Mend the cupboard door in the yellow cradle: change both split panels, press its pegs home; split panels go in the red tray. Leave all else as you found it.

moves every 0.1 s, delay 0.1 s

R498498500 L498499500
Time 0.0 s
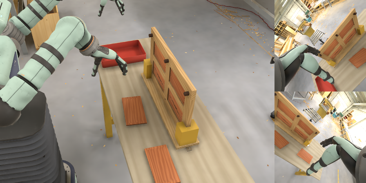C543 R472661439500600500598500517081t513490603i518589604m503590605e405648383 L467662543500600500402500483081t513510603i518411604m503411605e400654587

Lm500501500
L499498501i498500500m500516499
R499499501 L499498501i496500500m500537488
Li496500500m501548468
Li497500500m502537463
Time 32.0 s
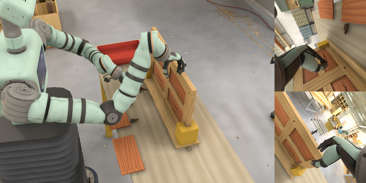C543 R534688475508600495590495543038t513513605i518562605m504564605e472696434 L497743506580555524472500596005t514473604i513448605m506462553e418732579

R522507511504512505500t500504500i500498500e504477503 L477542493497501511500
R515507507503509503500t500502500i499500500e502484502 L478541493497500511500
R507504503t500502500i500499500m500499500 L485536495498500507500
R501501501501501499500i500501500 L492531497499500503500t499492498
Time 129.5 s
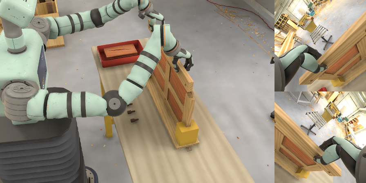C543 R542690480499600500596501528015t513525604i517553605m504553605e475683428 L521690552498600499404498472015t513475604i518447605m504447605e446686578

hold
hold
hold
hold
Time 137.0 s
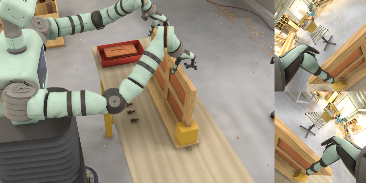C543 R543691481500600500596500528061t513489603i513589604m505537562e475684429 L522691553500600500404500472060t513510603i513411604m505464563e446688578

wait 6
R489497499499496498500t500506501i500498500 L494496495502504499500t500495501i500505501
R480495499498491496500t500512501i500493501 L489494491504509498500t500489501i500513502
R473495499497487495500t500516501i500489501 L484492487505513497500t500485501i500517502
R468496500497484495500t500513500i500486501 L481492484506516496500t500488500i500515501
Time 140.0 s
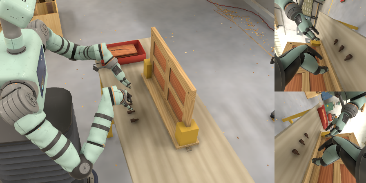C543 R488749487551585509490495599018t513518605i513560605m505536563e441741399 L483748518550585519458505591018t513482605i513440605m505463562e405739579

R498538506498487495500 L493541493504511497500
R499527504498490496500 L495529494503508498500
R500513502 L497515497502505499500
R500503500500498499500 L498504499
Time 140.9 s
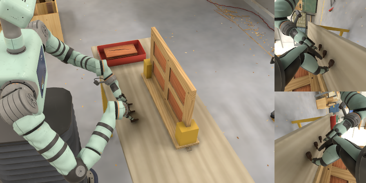C543 R488765490555582516472500596018t513518605i513560605m505536563e439742398 L481765515556582516473500596018t513482605i513440605m505463562e400741579

R500498501 L501499500
L500499500
hold
hold
R502506495500499500500t500502499e497501498 L500502501500502501500t500497500i500502500
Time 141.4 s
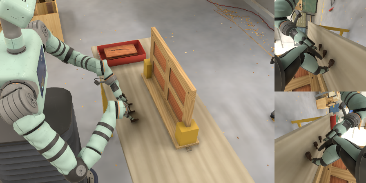C543 R488765490555582516472500596018t513518605i513560605m505536563e439742399 L481765515556582516473500596018t513482605i513440605m505463562e400741579

R504513491500498500500t500507499i500496500m500500499e496501495 L501506503500505501500t500492499i500507499m500500498
R503516493500498500500t500502500i500499500m500500499e496502497 L501509503500505500500t500497500i500502500m500501500
R501515497t500502500i500499500 L500511502500504500500t500498500i500502500m500500501
R499509500t500505499i500495499m500500499 L499511501t500497500i500503500m500500501
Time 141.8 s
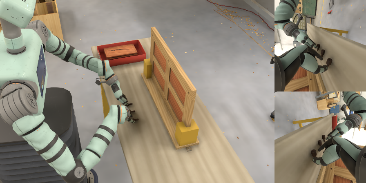C543 R490771488555582517470500595013t513522604i513558605m505536562e437743397 L482768516556582512478500598011t513477604i513444605m505464562e400740582

Rt500503500i500496500m500500501 L498510500
Rt500503500m500500501 L498506499t500496500i500504500
R499498499t500502501i500498501 Lt500496500i500504500
Ri500497500 Lt500496500i500504500
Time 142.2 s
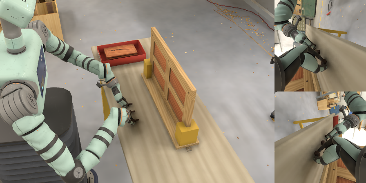C543 R489773488555582517470500595008t513525604i513555605m505536562e437743398 L481772516556582512479500598007t513475604i513447605m505463562e399740581

Rt500503500i500496500 Lt500499500i500501500
Rt500505500i500495500 Lt500495498i500505498m500500499
Rt500502499i500498499 Lt501491497i501509497m500500497
Rt500506498i501495498m500500499 Lt501489496i501510496
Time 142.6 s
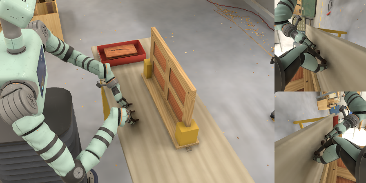C543 R489772488555582517470500595006t513526605i513553606m505536562e437743398 L481772516556582512479500598005t513474604i513448605m505463562e399740581

R499497500t501510497i502491497m500500497 Lt501489497m500500497
R499487500t501511497i502490497 Li502510497m500500497
R500475499i501490497m500500497 L499496500
R506465495m500500497 L500486500m500500497e502498501
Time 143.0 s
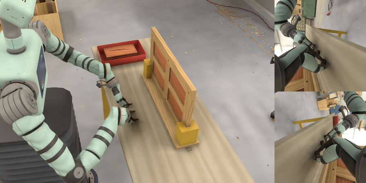C543 R489770488555582517470500595004t513528604i514552605m505537560e437742397 L481772516556582512479500598004t513473604i513448605m505463559e399740581

R513459491 L500475501e506494504
R521459487m500500497 L503466507e511487511
R527461483 L506460515m500500498e514481517
R529461481500501500500 L510459523500499500500e513475521
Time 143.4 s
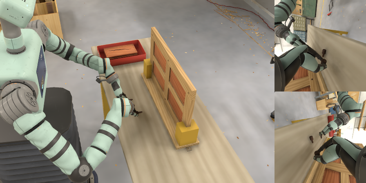C543 R495754484555582517470500595004t513528604i513552605m505537557e446735394 L482763517556582512479500598004t513473604i514448605m505463556e402737583

R529461481m500500498 L513460529e511471522
R529461481 L515461533500498500500m500499498
R529462481 L515462533
R529462481500501500500m500501498 L514461532500499500500
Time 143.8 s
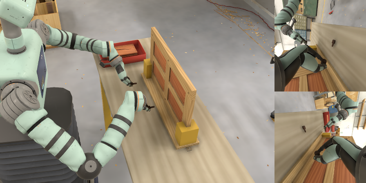C543 R510736475555582517470500596004t513528604i513552605m506537555e456720390 L489744532555582513477500597005t513473604i514448605m505463553e407722595

R529461481e515475500 L514461533500498500500
R529462481500501500500e514476502 L514462533
R529462481 L514462533500498500500
R528461481 L514462533
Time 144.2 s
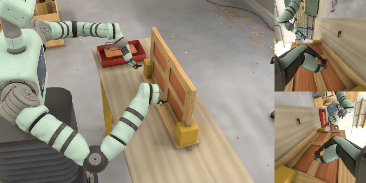C543 R522722468555582516471500596005t513528604i513552605m506538553e461711390 L494729544555582514475500597005t513472604i514448605m505462553e409711600

R527463481 L514462532e507479505
R522469484500501499500 L514462532500498500500
R516477488 L514463531
R508487494 L511468525
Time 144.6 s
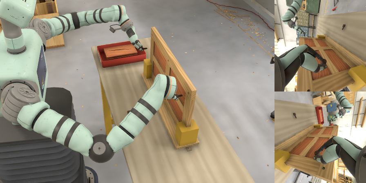C543 R535705460555582516472500596005t513528604i513552605m506538553e467698392 L502711561554583515473501596005t513472604i514448605m505462553e412698604

R501495498 L507477518501499499500
L503487510
hold
hold
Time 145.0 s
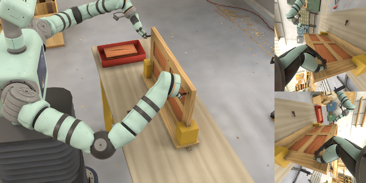C543 R536704459555582516472500596005t513528604i513552605m506538553e468697392 L505703568555582516472500596005t513472604i514448605m505462553e413695604

hold
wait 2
R499499498 L499499499
hold
L498499499
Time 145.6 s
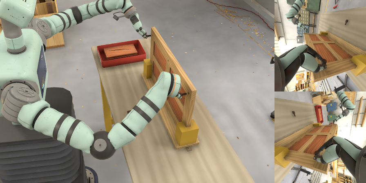C543 R536704459555582516472500596005t513528604i513552605m506538553e468697392 L505704568555582516472500596005t513472604i514448605m505462553e413695604

hold
hold
R501498501501500499500 L502498499500498500500
R504499502501500498500 L504497500500497500500
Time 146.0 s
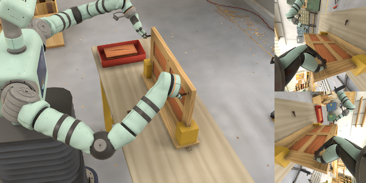C543 R536704459555582516472500596005t513528604i513552605m506538553e468697392 L505704568555582516472500596005t513472604i514448605m505462553e413695604

R506499502 L505498500500498500500
R506499501 L506498501
R505499501 L506498501
R505498501 L505498501
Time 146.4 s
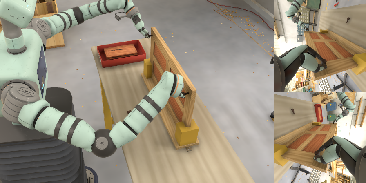C543 R539704460556581517472500596005t513528604i513552605m506538553e468697394 L508704568554582517469500595005t513472604i514448605m505462553e415695603

hold
hold
L500499500
hold
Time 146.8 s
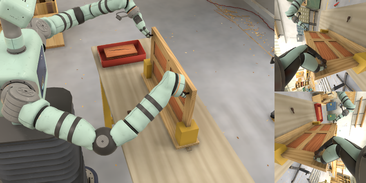C543 R540704460557581516472500596005t513528604i513552605m506538553e469697395 L509703568554582517469500595005t513472604i514448605m505462553e416695603

R500499500t500512496i502488496 Lt502488496i501512496
R502499500t500515495i503485495 L502499500t502486495i502515495
R504499501 L505499501t502485495
R506499501t500515495 L506499501
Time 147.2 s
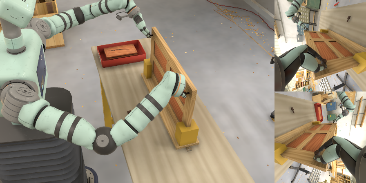C543 R541704460557581516472500596004t514528604i514552605m506538553e469696396 L509703568554582517469500595004t514472604i513448605m505462553e417695602

R506500501 L506499502i502515494
R505500502
R502499501t500512496i501489496 Lt500489497i501512496
Rt500504499i500496499 Lt500496499i500504499
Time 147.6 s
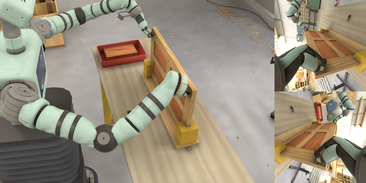C543 R542704461557581516472500596004t514528604i515551605m506538553e470696398 L511703569554582517469500595004t514472604i514449605m505462553e419695601

R499499500t500499500i500501500 L500499500t500501500i500499500
Rt500499500i500501500 Li500498500
Rt500498500i500502500 Lt500502500i501498500
Rt500498500i500503500 Lt500502500i500498500
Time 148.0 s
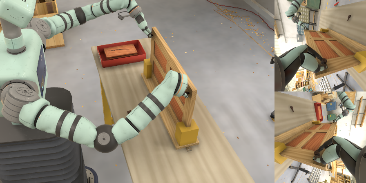C543 R543704461557581516472500596007t514525605i514553605m506538553e470696397 L511703569554582518469500595007t514474604i513447605m505462553e419695601

R497498499t500497500i500504500 L496498499t500502500i500498500
R490497496t500497500i500502500 L488498496t499506500i499494500m500501504
R483497494501500499500i500501500m500500501 L481500492t499506500m500500505
R482498494502500494500t499493500i499506500m500499504 L478511483t499505500m500500505
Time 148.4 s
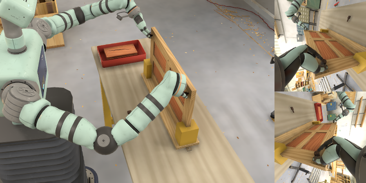C543 R539703460557580517472500596012t514522605i514556605m506538553e468697394 L507704568554582518469500595014t514479604i513442605m505463556e415695603

R485499495503500489500t499488500i499512500m500498506 L479524474m500500505
R488501496504500486500t499483500i499517500m500499506 L482531469m500500504
R490502496505500485500t499481500i499519500m500500505 L483533468m500501503
R490501496505500485500t500481500i500519500m500501504 L484533467m500500502e497525493
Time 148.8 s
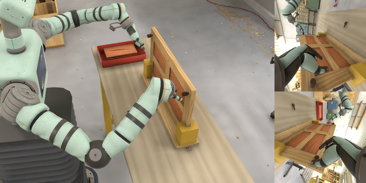C543 R535703458570569520473500596031t513509605i513570606m506536559e464704388 L500715557555582518469500595018t513482604i513440605m505463560e411700604

R489501496504499486500t500483498i500516498 L484532465
R491500497503499488500 L485532465500501500500m500500501
R493500498503500491500 L487532465
L489532464
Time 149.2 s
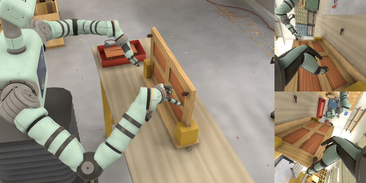C543 R531704457582552524472500596059t513491604i513588604m506537562e457713383 L494730542555582518470500595018t513482604i513440605m505463562e410710601

L490530463500501500500
L490530462e504531476
L491530462499501500500e503532474
L491531463e501530473
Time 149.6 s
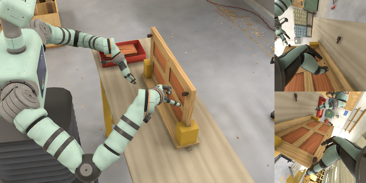C543 R531704457583551524472500596061t512490603i513589604m506537562e456715383 L490746524555582517471500596017t513482604i513440605m505463562e412726589

L490530463500501500500e500529472
L489530464
L490529465
L491524471
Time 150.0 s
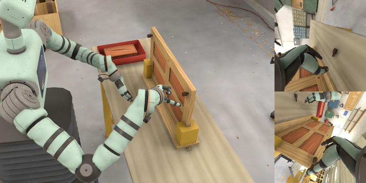C543 R531704457583551524472500596061t512490603i513589604m506537562e456715383 L486760508554582516471500596017t513482604i513440605m505463562e411738577

R499498500 L493517480
L495508490
hold
hold
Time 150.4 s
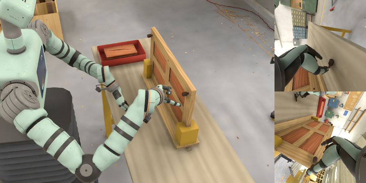C543 R531704457583551524472500596061t512490603i513589604m506537562e456715383 L484765502555582516472500596017t513482604i513440605m505463562e410742572

hold
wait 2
R498498501 L500498501
hold
hold
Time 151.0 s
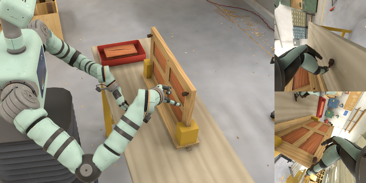C543 R531704457583551524472500596061t512490603i513589604m506537562e456715383 L485765502555582516472500596017t513482604i513440605m505463562e410742572

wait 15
Rt501500500
Rt513507502i501506498m499500504
Rt539532498i503513494m498509527
Rt550557484i507525485m497545543
Rt535575467i508523483m498582525
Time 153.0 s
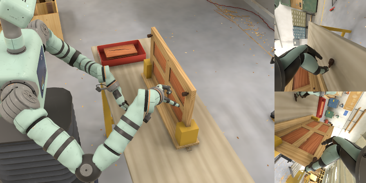C543 R531704457583551524472500596056t527497605i514595602m505537570e456715383 L485765502555582516472500596017t513482604i513440605m505463562e410742572

Rt501572461m500583497
hold
Rt481524487i501505495m501513492
Rt490505499i498498502m500495504
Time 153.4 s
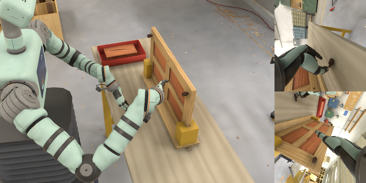C543 R531704457583551524472500596027t559579566i521615588m503623592e456715383 L485765502555582516472500596017t513482604i513440605m505463562e410742572

Rt495490507i493472517m499461517
Rt491477511i492442521m500426500
Rt482466507i495433513m502425473
Rt473462497i499453503m503450461
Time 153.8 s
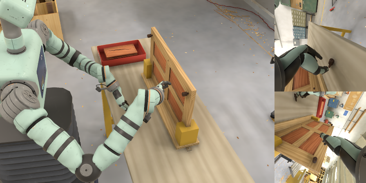C543 R531704457583551524472500596000t546576571i515591603m503586605e456715383 L485765502555582516472500596017t513482604i513440605m505463562e410742572

Rt479471494i501475497
Rt487483497i501489498
Rt494495498m500498494
R500498501500500499500t497497499i501496499m500500495 L499500501500501499500t500498500i500502500
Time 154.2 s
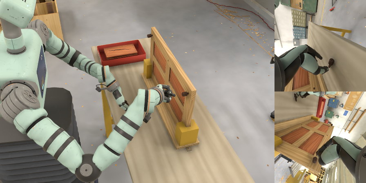C543 R531704457583551524472500596000t520539569i514543605m505537567e456715383 L485765502555582516472500596017t513482604i513440605m505463562e410742572

R508499502i500498499 L500507502500502499500t500496499i500504499
R515500503500500499500 L501514503500502500500t500499500i500501500
R516500504 L501516502500502500500t500497500i500503500
R513500504 L500514501t499500500i499500500
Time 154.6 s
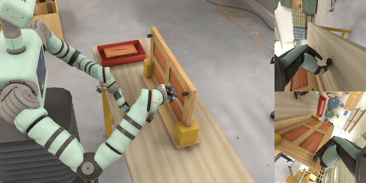C543 R535704458583550524472500596000t518537568i515539604m505537562e457715385 L485768503555582515474500596014t513479604i513442605m505463562e409742573

R511499503 L499508500t500496500i500504500
R511498503i500501501 Li500504500
R512498504i499505502 Lt500496500
R515500505 L500499501t499497500i500504500
